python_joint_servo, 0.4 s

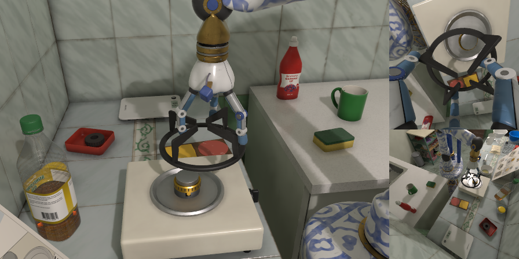R joints 18 15 66 97 -14 77 34, 381 248 189, 1 1 -100, 95 30 1, 111, tips 0 -77 145, 48 30 148, -48 30 148. Torso joints 504. Camera -135 630 552, 72 -48 -50, -56 -83 -1
arm.servo_j([0.308, 0.264, 1.155, 1.685, -0.251, 1.345, 0.588])
arm.gripper.move(0.111)
arm.move_thumb(0.000, -0.077, 0.145)
arm.move_index(0.048, 0.030, 0.148)
arm.move_middle(-0.048, 0.030, 0.148)
torso.move(0.504)

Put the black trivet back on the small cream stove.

arm.servo_j([0.095, 0.369, 1.138, 1.706, -0.347, 1.278, 0.800])
arm.gripper.move(0.095)
arm.move_thumb(0.000, -0.049, 0.149)
arm.move_index(0.047, 0.012, 0.147)
arm.move_middle(-0.048, 0.012, 0.147)
